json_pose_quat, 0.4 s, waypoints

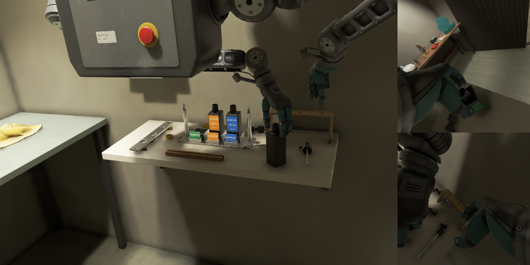R 376 -341 203, -1 -1 -100, 94 34 -1, 52, tips 15 13 124, 24 80 125, 7 80 126, -10 40 66. L 302 -227 125, 1 0 -100, 61 79 1, 62, tips 15 -8 124, 23 -85 125, 7 -85 125, -10 -40 66. Base. Camera -694 -448 545, 83 41 -38, 40 -91 -10
{"right": {"position": [0.376, -0.341, 0.203], "rotation": [0.000, -0.572, -0.820, 0.005], "gripper": 0.052, "thumb": [0.015, 0.013, 0.124], "index": [0.024, 0.080, 0.125], "middle": [0.007, 0.080, 0.126], "ring": [-0.010, 0.040, 0.066]}, "left": {"position": [0.302, -0.227, 0.125], "rotation": [0.003, 0.324, 0.946, 0.002], "gripper": 0.062, "thumb": [0.015, -0.008, 0.124], "index": [0.023, -0.085, 0.125], "middle": [0.007, -0.085, 0.125], "ring": [-0.010, -0.040, 0.066]}, "base": [0.000, 0.000, 0.000]}

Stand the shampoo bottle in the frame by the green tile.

{"right": {"rotation": [0.001, -0.572, -0.820, 0.004], "gripper": 0.051, "thumb": [0.015, 0.014, 0.124], "index": [0.024, 0.081, 0.125]}, "left": {"position": [0.301, -0.226, 0.103], "rotation": [0.003, 0.324, 0.946, 0.001]}}
